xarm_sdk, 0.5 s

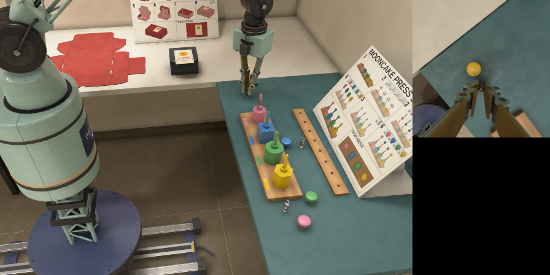R 736 169 847, 0 0 -100, 71 -71 0, 14. Base. Camera 417 -946 1627, 10 73 -67, 99 -14 0
arm.set_servo_cartesian([736.4, 169.1, 846.6, 180.0, -0.2, 44.9])
arm.set_gripper_position(67)
base.move(0.0, 0.0, 0.0)

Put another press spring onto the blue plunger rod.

arm.set_servo_cartesian([743.3, 152.2, 883.3, 180.0, -0.3, 44.9])
arm.set_gripper_position(38)
base.move(-0.2, 0.0, 0.0)
